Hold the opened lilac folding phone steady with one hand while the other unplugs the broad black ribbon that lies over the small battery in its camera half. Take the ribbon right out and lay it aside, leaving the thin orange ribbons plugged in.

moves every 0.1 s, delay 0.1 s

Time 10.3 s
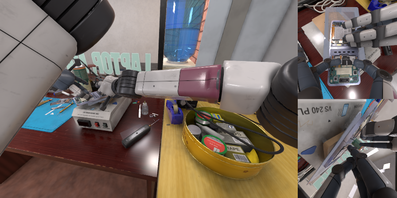C529 R453549356434536566434431472000t500525636i523509655m500532656r477509655e555516272 L436553349548580536560500420028t500523629i523397629m500478631r477397629e476489290

R501508502t500506494m500487500
R501507501
R501505500t500509493m500485500
R501505500t500511493m500483499
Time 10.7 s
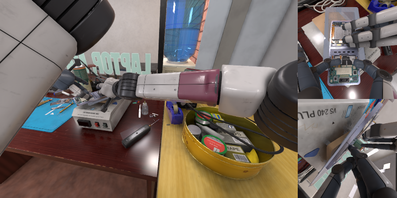C529 R453551357434535566434430472000t500524636i523511656m500533656r477509655e556518273 L436553349548580536560500420028t500523629i523397629m500478631r477397629e476489290

R502505500m500482499
R502506500t500513492i500495499m500480498
Rt500511493i500493498m500479498
Rt500512492i500491498
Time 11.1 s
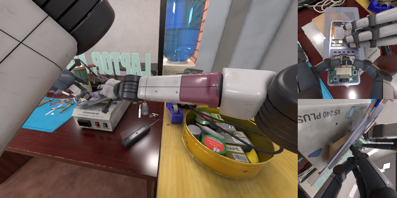C529 R454552357434535566434430472000t500525638i523516657m500534657r477509655e557519274 L436553349548580536560500420028t500523629i523397629m500478631r477397629e476489290

Rt500513491
Rt500512492m500477499
Rt500510493i500489498 L500500500
Ri500488497m500476499
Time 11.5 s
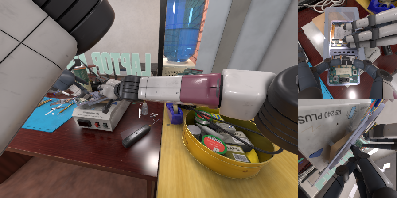C529 R454552357434535566434430472000t500527638i523516657m500537657r477509655e557519274 L436553349548580536560500420028t500523629i523397629m500478631r477397629e476489290

R499505500t500509493i500487497m500476499 L499504500
R499507500i500485496m500477499 L499508501
Rt500510493m500474498 L499509501
R500507500 L500507501
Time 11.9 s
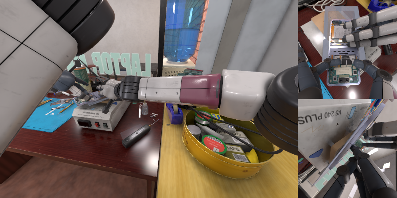C529 R454553357434535566435430472000t500526639i523516657m500538658r477509655e557520274 L436555349548580536560500420028t500523629i523397629m500478631r477397629e476490291

R499507500m500476499 L500505500
Ri500483496m500476499 L499505501500500500500
Rt500509493i500482496 L499504501m500501500
R498507500t500509494i500480495m500473498
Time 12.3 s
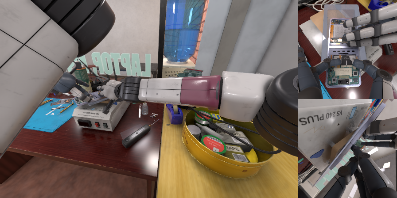C529 R454553357434534567435429472000t500526640i523518657m500539658r477509655e557521274 L436556350548580536560500420028t500523629i523397629m500478630r477397629e476490292

Ri500479495
R498507500i500477494 Lm500501501
Ri500475493m500477499
Ri500474493m500476499 Lt500501501
Ri500473492
Ri500472492m500473498 Lt500496500m500505500
R499508501i500471491
Ri500470490 Lt500498500m500502500
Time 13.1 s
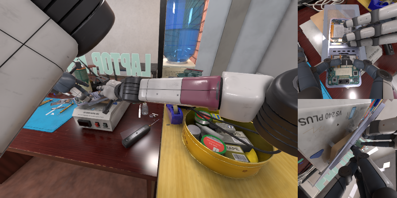C529 R454553357434534566435429472000t500526640i523516657m500539658r477509655e557521274 L436556350548580536560500420027t500523629i523397629m500478630r477397629e476490292

Ri500469490 L500503501t500499500i500502501m500503499r500502501
R499508501i500468489m500476499 Lt500497499i500506505m500506498r500506505
Ri500467489m500475498 Lt500496498i500506505m500508497r500506505
Ri500466488m500476499 Li500506505r500506505
R500508501i500466487m500474498 Li500506505m500508497r500506505
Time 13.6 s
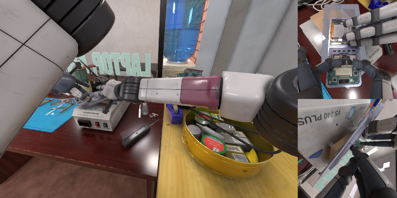C529 R454552357433534566436429472000t500526640i523515657m500538658r477509655e557521274 L436556349548580536560500420022t500520628i523401632m500481630r477401632e476490292

R500508501 L500503501t500496499i500507505r500507505
R500508501i500466487 L500504501i500507504r500507504
Ri500465486 Li500507504r500507504
Li500507504r500507504
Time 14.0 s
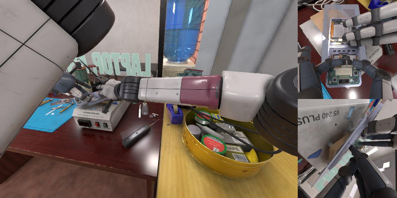C529 R454552357433534566436429472000t500526640i523513656m500537658r477509655e557520274 L436556349548580536560500420022t500520628i523409638m500481630r477409638e476490292

R501508501i500464485m500476499 Li500507504r500507504
hold
Rm500476499 Li500506503r500506503
Ri500464484m500474498 Li500506503r500506503
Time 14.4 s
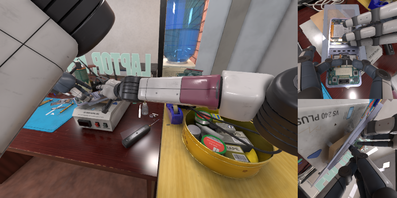C529 R453552357433534566436429472000t500526640i523512656m500538658r477509655e557520274 L436556349548580536560500420022t500520628i523417642m500481630r477417642e476490292

Ri500463484
Lt500495498i500502501m500510496r500502501
R502508501i500463484 Lt500492496i500499500m500515493r500499500e502505503
Ri500463483 L500505501t500491496i500499500m500516492r500499500
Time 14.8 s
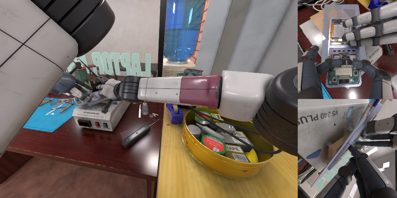C529 R453552357433534566436429472000t500526640i523511656m500536658r477509655e557520274 L436556349548580536560500420022t500520628i523422645m500481630r477422645e476490292

R502508502m500476499 Li500501500r500501500e505509505
Ri500463483
Rm500477499 L500504501e503508505
Rm500474498 L500502501
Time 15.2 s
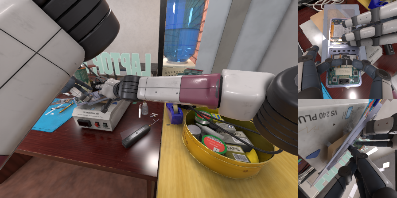C529 R453551357433534566436429471000t500525641i523510655m500538658r477509655e557520274 L436555349548580536560500420021t500520628i523422645m500481630r477422645e477492293

Rm500475498 L500499501
Rt500511492i500463483m500480499 L499497501
L498493500
R503508501 L497489499t500491496m500509496
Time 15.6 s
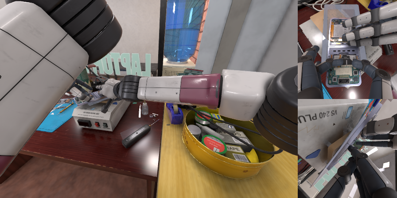C529 R453552357433534566436429471000t500522642i523510655m500537658r477509655e557520274 L436555349548580536560500420010t500517627i523423645m500489626r477423645e478493293

Rt500513491 L497488498t500503503i500481489m500491507r500481489
L497490498i500480488m500490507r500480488
L498495499i500482489m500490506r500482489
Li500490493m500495503r500490493
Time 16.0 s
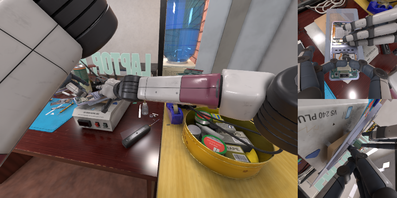C529 R453551357433534566436429471000t500521643i523509655m500536658r477509655e557520274 L435550348548580536560500420006t500514627i523410638m500490628r477410638e477490291

Lt500501501i500494496r500494496
Lt500505501i500495496m500495501r500495496
L503504503499499499500t500507501m500493500
L505508505498497498500
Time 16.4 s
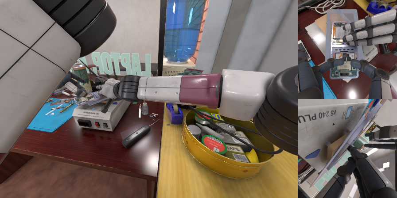C529 R453551357433534566435429471000t500522643i523509655m500536658r477509655e557520274 L435550348548580536560500420014t500517629i523398630m500485631r477398630e477490291

L505510505497497498500i500497498r500497498
L503510504497497498500
L501507502i500497497r500497497
L500505501t500501500i500499499r500499499
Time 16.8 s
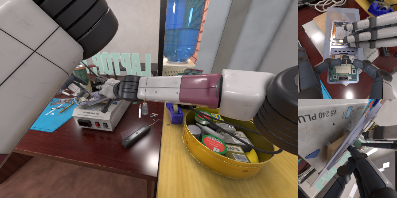C529 R453551357433534566436429471000t500522643i523509655m500536658r477509655e557520274 L436553349549580535563496422026t500522629i523398630m500479631r477398630e477491292

Ri500464484
hold
L501501502
hold
Ri500465484
hold
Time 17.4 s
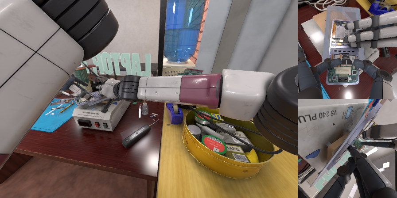C529 R453551357433534566436429471000t500522643i523509656m500536658r477509655e557520274 L436553349549580535563495423027t500523629i523397629m500479631r477397629e477492292

hold
L500502502
hold
hold
Ri500465483
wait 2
Ri500466484 L501503502499500500500
L502506502
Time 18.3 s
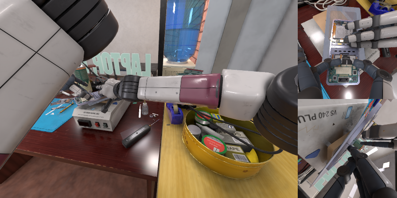C529 R453551357433534566436429471000t500522643i523509655m500536658r477509655e557520274 L436554349549580535563495423027t500523629i523397629m500479631r477397629e477492293

L502508502
L501508501
L501506501
L501506501
